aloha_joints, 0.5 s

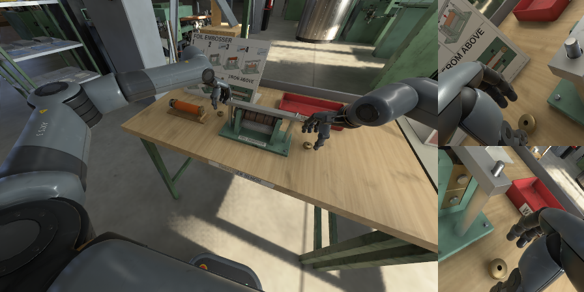R joints 70 81 -62 103 -100 57 -151, 586 -197 56, 0 0 -100, 97 23 0, 70, tips 17 4 124, 27 90 125, 6 90 125, -16 89 121. L joints 76 64 -68 92 85 -55 15, 695 176 67, 0 0 -100, -85 52 0, 44, tips 16 -16 123, 26 -76 124, 6 -77 125, -15 -77 121. Torso joints 528. Base. Camera 127 22 423, 65 19 -73, 27 -96 0
[1.334, 1.115, -1.179, 1.597, 1.479, -0.955, 0.258, 0.46, 0.016, -0.016, 0.123, 0.026, -0.076, 0.124, 0.006, -0.077, 0.125, -0.015, -0.077, 0.121, 1.219, 1.417, -1.089, 1.792, -1.738, 1.002, -2.641, 0.73, 0.017, 0.004, 0.124, 0.027, 0.090, 0.125, 0.006, 0.090, 0.125, -0.016, 0.089, 0.121, 0.528, 0.000, 0.000, 0.000]

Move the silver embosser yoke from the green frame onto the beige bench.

[1.340, 1.312, -1.119, 1.687, 1.493, -1.040, 0.373, 0.46, 0.016, -0.016, 0.123, 0.026, -0.077, 0.124, 0.006, -0.077, 0.125, -0.015, -0.077, 0.121, 1.409, 1.397, -1.001, 1.717, -1.662, 1.263, -2.604, 0.76, 0.017, 0.002, 0.124, 0.028, 0.091, 0.125, 0.006, 0.092, 0.125, -0.016, 0.092, 0.121, 0.529, 0.000, 0.000, 0.000]
